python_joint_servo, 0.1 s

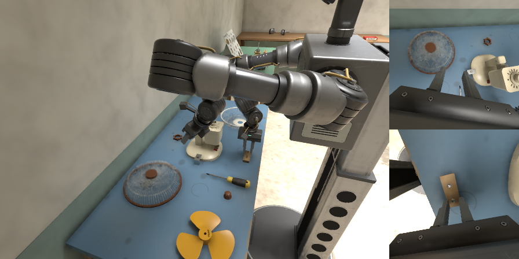R joints 78 2 -123 126 -68 -29 -59, 279 -91 35, 0 0 -100, 100 2 0, 24. L joints 110 28 -122 134 -57 -35 -10, 495 167 234, 52 -17 -84, -31 -95 0, 40. Torso joints 749. Base. Camera 206 800 728, 32 -78 -55, -93 -36 -3
right.servo_j([1.366, 0.033, -2.153, 2.201, -1.194, -0.503, -1.034])
right.gripper.move(0.024)
left.servo_j([1.918, 0.488, -2.133, 2.338, -0.990, -0.613, -0.167])
left.gripper.move(0.040)
torso.move(0.749)
base.move(0.000, 0.000, 0.000)

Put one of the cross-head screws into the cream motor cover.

right.servo_j([1.359, 0.034, -2.157, 2.194, -1.191, -0.509, -1.041])
